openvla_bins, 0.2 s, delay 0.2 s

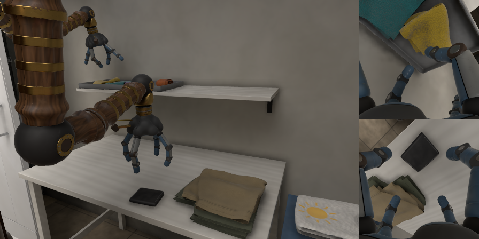R -124 153 920, 3 97 25, 34 -25 91, 140, tips 0 -80 179, 80 0 179, 0 80 179, -80 0 179. L -461 -342 1467, 20 87 45, -42 49 -77, 40, tips 0 29 179, 146 0 158, 0 -30 179, -146 0 158. Base. Camera 545, -3 -97 -25

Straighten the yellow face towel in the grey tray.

128 128 128 128 128 128 183 128 128 128 128 128 128 128 128 128 128 128 128 117 139 127 123 139 130 52 128 128 128 128 128 128 128 128 128 128 128 128 128 128 128
